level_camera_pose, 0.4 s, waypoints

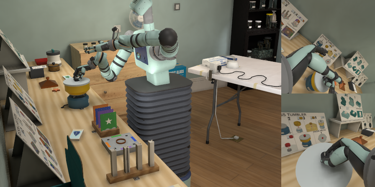R -409 608 1968, -33 74 -59, -89 -3 46, 10, tips 14 24 104, 12 56 105, 6 38 53. L -275 369 1821, -65 5 76, 71 -33 63, 81, tips 13 10 103, 18 -89 104, 3 -89 105. Base. Camera 783, -1 34 94, 100 2 0
R398652742467574441411497546010t500500500i500500500m500500500 L431592705435505576571467563081t500500500i500500500m500500500 B500500500

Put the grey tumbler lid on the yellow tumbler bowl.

R398652742467574441411497546013t500497500i500501500
